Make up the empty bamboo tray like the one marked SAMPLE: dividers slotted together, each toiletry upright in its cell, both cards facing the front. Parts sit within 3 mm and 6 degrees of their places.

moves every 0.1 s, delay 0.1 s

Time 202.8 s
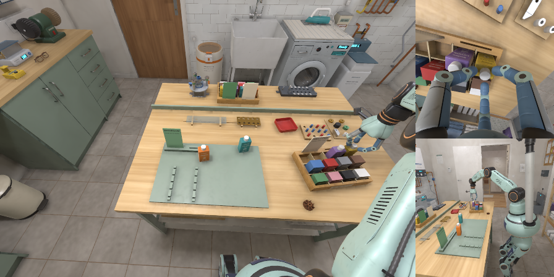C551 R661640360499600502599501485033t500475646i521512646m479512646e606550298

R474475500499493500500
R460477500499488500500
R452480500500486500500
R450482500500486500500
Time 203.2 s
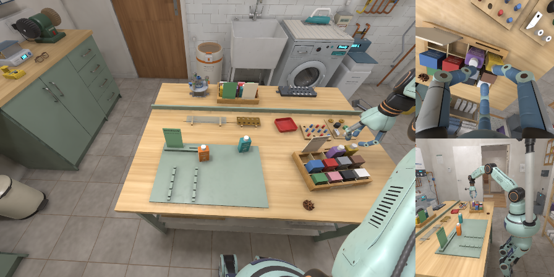C551 R651629359499600501600501496036t500474646i523513646m477513646e598540295

R449486500499485500500
R448490500499485500500
R447494500500485501500
R446498499500485501500
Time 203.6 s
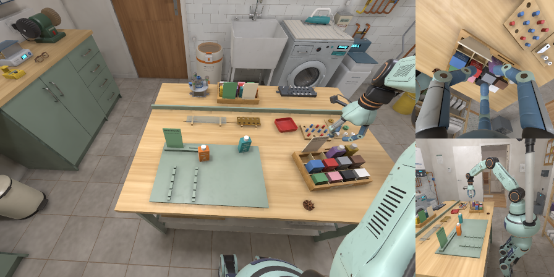C551 R629623359500600501598500518036t500474646i523513646m477513646e585528290

R447501499499484501500
R447503500499484500500
R447504501500485500500
R447504500500485501500
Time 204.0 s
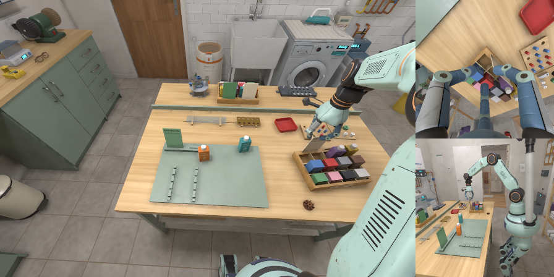C551 R605623359500600500591500541036t500474646i523513646m477513646e574522287

R447504499500485501500
R447504500500485501500
R447505500500485501500
R448505500500485500500
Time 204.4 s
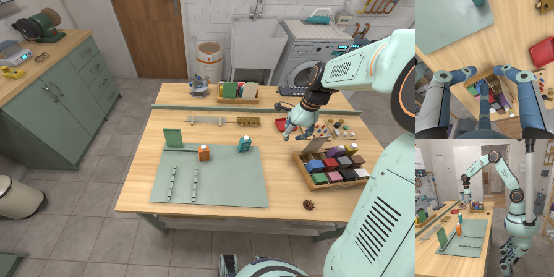C551 R582625358500600500580500560036t500474646i523513646m477513646e565519284

R448505500500485500500
R446505500500484501500
R446504500500484501500
R447504499500485500500
